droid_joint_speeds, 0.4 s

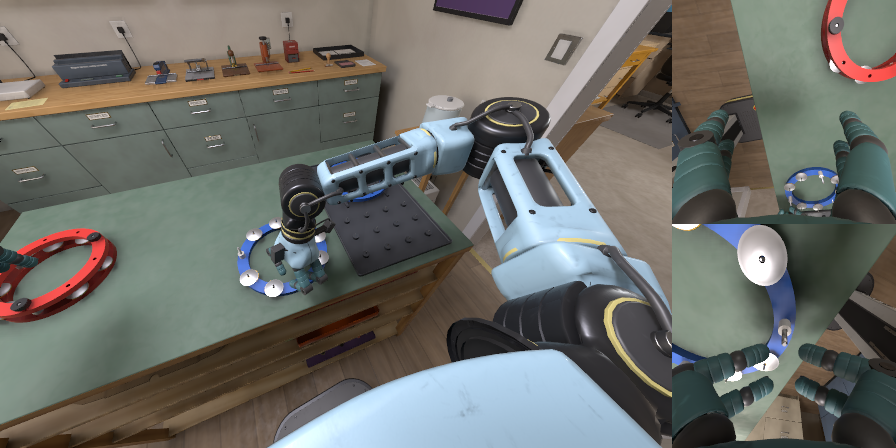R joints 101 40 -105 120 -80 67 59, 369 -56 52, -6 21 -98, -95 -30 0, 24, tips 19 -20 109, 19 20 109, -19 18 109, -19 -18 109. L joints 125 70 -107 104 -75 102 22, 437 343 199, 0 0 -100, 98 -21 0, 112, tips 19 66 131, 19 -66 131, -19 -66 131, -19 66 131. Torso joints 680. Base. Head -26 49. Camera 123 -33 497, 59 -29 -76, -44 -90 0

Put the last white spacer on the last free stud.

[0.02, -0.01, 0.02, 0.00, 0.03, 0.04, 0.01, 0.79, 0.000, 0.000, 0.000, 0.000, 0.000, 0.000, 0.000, 0.000, 0.000, 0.000, 0.000, 0.000, 0.00, 0.00, 0.00, 0.00, 0.00, 0.00, 0.00, 0.00, 0.000, 0.000, 0.000, 0.000, 0.000, 0.000, 0.000, 0.000, 0.000, 0.000, 0.000, 0.000, 0.000, 0.000, 0.000, 0.000, 0.00, 0.00]
